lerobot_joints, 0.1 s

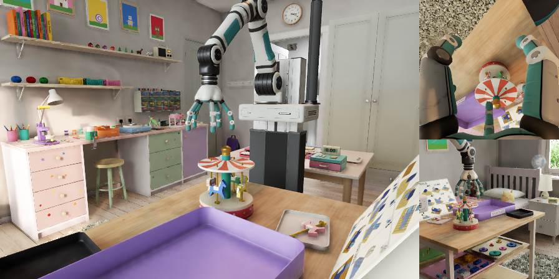R joints 2 21 111 0 48 -82, 534 -13 258, 1 -1 -100, 17 99 0, 149, tips 0 -82 147, 78 -26 147, 48 67 147, -48 67 147, -78 -26 147. Torso joints 702. Base. Camera 1311 545 362, -80 -58 -16, -58 81 -1
{"j1.pos": 1.5, "j2.pos": 21.3, "j3.pos": 111.1, "j4.pos": -0.4, "j5.pos": 48.0, "j6.pos": -81.6, "grip.pos": 94, "thumb_x.pos": 0.0, "thumb_y.pos": -82.3, "thumb_z.pos": 146.9, "index_x.pos": 77.9, "index_y.pos": -25.6, "index_z.pos": 147.0, "middle_x.pos": 48.4, "middle_y.pos": 66.5, "middle_z.pos": 147.0, "ring_x.pos": -48.4, "ring_y.pos": 66.5, "ring_z.pos": 147.0, "little_x.pos": -77.8, "little_y.pos": -25.5, "little_z.pos": 147.0, "t1.pos": 701.5, "forward.pos": 0.0, "left.pos": 0.0, "turn_left.pos": 0.0}

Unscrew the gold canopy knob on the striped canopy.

{"j1.pos": -1.6, "j2.pos": 24.1, "j3.pos": 107.3, "j4.pos": 0.1, "j5.pos": 49.2, "j6.pos": -70.3, "grip.pos": 83, "thumb_x.pos": 0.0, "thumb_y.pos": -74.3, "thumb_z.pos": 146.9, "index_x.pos": 67.9, "index_y.pos": -22.6, "index_z.pos": 147.0, "middle_x.pos": 42.4, "middle_y.pos": 58.5, "middle_z.pos": 147.0, "ring_x.pos": -42.4, "ring_y.pos": 58.5, "ring_z.pos": 147.0, "little_x.pos": -67.8, "little_y.pos": -22.5, "little_z.pos": 147.0, "t1.pos": 701.5, "forward.pos": 0.0, "left.pos": 0.0, "turn_left.pos": 0.0}
